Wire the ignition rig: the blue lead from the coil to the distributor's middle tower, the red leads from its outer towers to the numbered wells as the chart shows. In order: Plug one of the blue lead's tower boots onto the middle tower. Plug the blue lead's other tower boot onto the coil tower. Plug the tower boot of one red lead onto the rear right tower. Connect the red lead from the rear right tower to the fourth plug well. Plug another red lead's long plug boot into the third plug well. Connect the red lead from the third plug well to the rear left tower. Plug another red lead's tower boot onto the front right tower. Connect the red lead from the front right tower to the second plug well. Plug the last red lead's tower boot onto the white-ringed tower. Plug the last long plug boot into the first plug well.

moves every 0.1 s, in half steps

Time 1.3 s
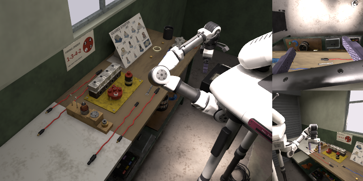C544 R609705517514599506464511407110e534682462

hold
R500494500
R500480500e500482500
R500464500e500464500
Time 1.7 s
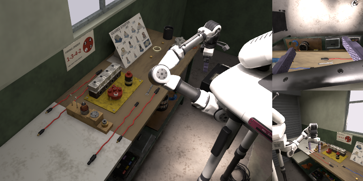C544 R609704517515599506464511407110e535680462

R500452500e500452500
R500448500e500452500
R500450500e500454500
R500462500e498458499
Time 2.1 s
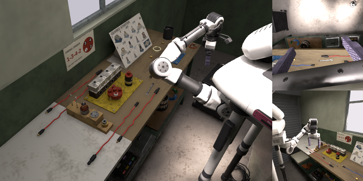C544 R609692517514599507464511407110e535670462

R500480500e498472499
hold
hold
hold
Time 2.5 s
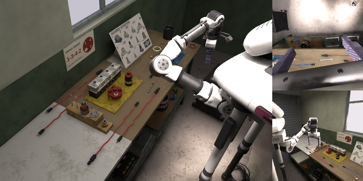C544 R608691517514599506464511407110e534667462

hold
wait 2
R503498500501502498500
R508494499503506500500
R514492498504508498500
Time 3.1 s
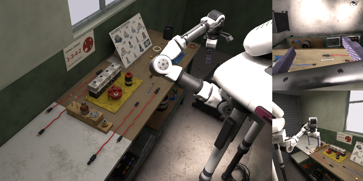C544 R610690517515599507462513408110e534667462

R520488498505512497500e501510518
R522486497508514496500e500516526
R527482496508518496500e502516530
R531480494511520496500e505514532
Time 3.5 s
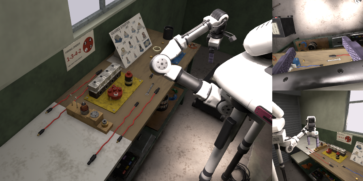C544 R615687516519598511452519414110e535669467

R536476490512524494500e504518537
R540472488515526491500e506522541
R541470487516528490500e509524543
R542468482516532490500e513526548
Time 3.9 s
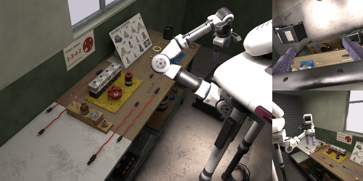C544 R623681514527595517439531427110e536673475

R542464480519534489500e516528554
R543462475520536488500e520532559
R541462471521536486500e526532561
R538462469522538485500e527538562
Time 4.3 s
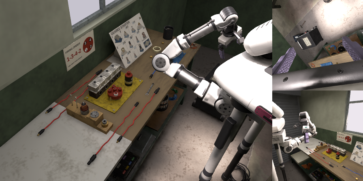C544 R632673508540589522426546451110e540679487

R533460465522540482500e533542565
R530458462523540480500e537544565
R525458461525540479500e548542569
R520460462526540477500e553544568
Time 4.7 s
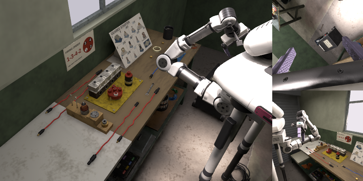C544 R637665501557579523424561479110e548688500

R514462460526542474500e559552567
R505464461525540471500e564554564
R500466464525540471500e571556564
R495468468525540469500e581554559
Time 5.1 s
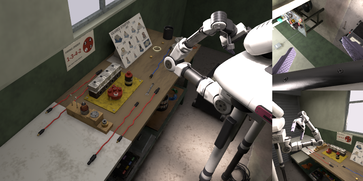C544 R639656492579559516439577517110e561699514

R486472473527540466500e587560554
R473472479530542462500e591560546
R463472486536544457500e594566539
R453474496544544454500e598566531
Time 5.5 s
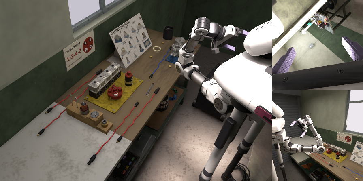C544 R632650488595532500473582551110e580712524

R441480507551542451500e597562523
R435486515555536449500e588556514
R433494523557528448500e577554505
R431502529558522446500
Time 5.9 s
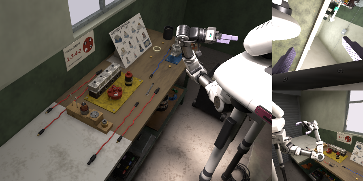C544 R619648492599499483515556581110e598724527

R431510532558516446500
R433516536556508442500
R437518537554500438500e571540490
R439514538550492430500e581530491
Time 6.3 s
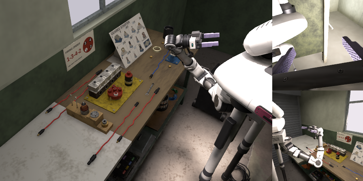C544 R605651499590467472532509594110e612735526

R439504538548484420500e591520488
R436490539538474410500e602508487
R430478537526468403500e611492486
R423474539513464400500e616478482
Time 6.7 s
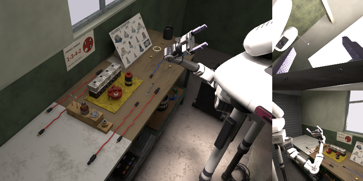C544 R590649507559423474505471596110e633737523

R414484544498462399500e621466476
R404506554486460399500e623460467
R389538563471458395500e619454459
R374570566459460394500e609450456
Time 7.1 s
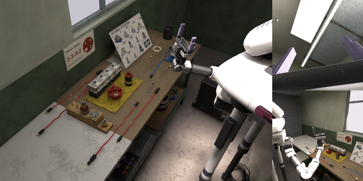C544 R572651517505401491466490594110e658729517

R367596552456466398500e585448463
R364606527462472406500e553448478
R363608499472476414500e529448495
R369608475483478418500e509448507
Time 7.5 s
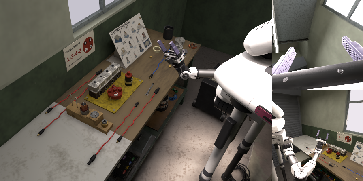C544 R541675523436424511459546579110e670720512

R379608453494478421500e496450515
R394608437501478424500e488452518
R410610424506476428500e480452522
R428610417511474432500e474456523
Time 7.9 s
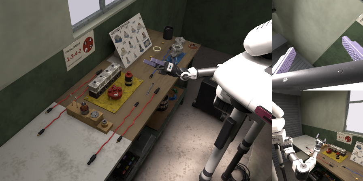C544 R523696513408461501474562574110e667711515

R447608415513472436500e473458522
R467608415514472440500e475454521
R486606418516472441500e472456519
R502602423516470444500
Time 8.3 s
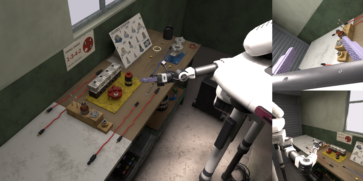C544 R516721493403510477488563577110e662702520

R516592431518470448500e479462514
R528588446520472452500e476460511
R536578457523472455500
R544568474527472460500
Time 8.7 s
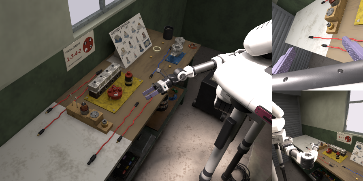C544 R522739483418545463492554584110e658695522

R549556496533472465500e492452501
R546544519537474473500e492446497
R538526535538476481500e498448493
R531512545536480490500e506460489
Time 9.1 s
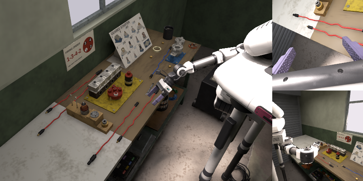C544 R530746486433565464485536592110e656686521

R523502549532484495500e509466489
R517498549528486500500e507468488
R515494545526488500500e507474488
R513492541523490500500e507476488
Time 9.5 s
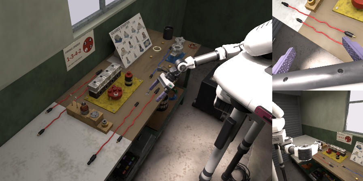C544 R535746497438574473474514596110e658679519

R510492536520490501500e507482491
R508494532516492500500e506482492
R507494526513494500500e505486494
R507494521510496500500e505490494
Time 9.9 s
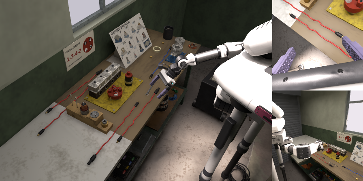C544 R536744502439576477469504595110e660676517

R503496515507496501500e505494497
R503498510504498501500e502494497
R501498506
hold
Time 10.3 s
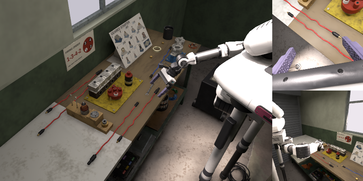C544 R537744505439577479467500594110e660674516

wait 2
B503500504
B511502514
B522504529
B534506544
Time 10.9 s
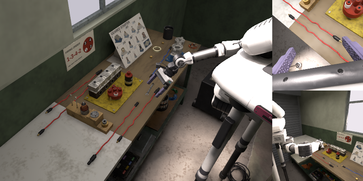C544 R530743503440576477464500593110e653675520

B544508556
B550509565
B554511570
B555511572
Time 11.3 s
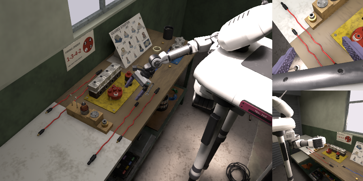C544 R497744494445576466448500585110e615675532

B553511570
B548509564
B541508554
B532506541
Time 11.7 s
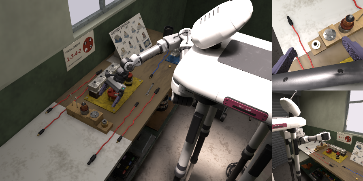C544 R468744480452577457434500575110e574674537

B520504526
B508501511
hold
hold
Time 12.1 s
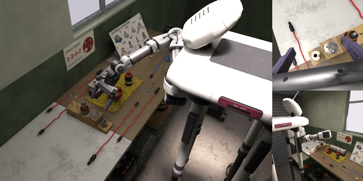C544 R457744473455577454429500570110e563674537

hold
hold
hold
hold
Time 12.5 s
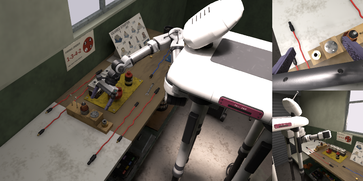C544 R458744473455576454429500571110e564675537

R510494516500500500460
R522488533499500502460
R540494559499502502460
R554504576499502502460
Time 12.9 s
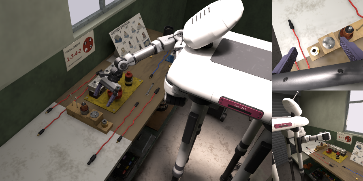C544 R463742480454576454429500571093e573678537

R560512588499502502460
R563518591499500502460
R565520592500500500472
R565522592500500500500
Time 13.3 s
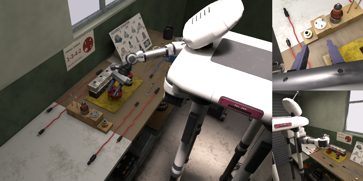C544 R475745498452575454430500571036e593689533

R563522594
R563522594497502500500
R563520594
R563520591
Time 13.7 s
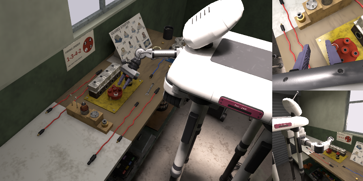C544 R489749518451574453431500572036e606698527

R563520591500500500500
R563522594
R563522594e513514490
R563522594500502500500e508514493
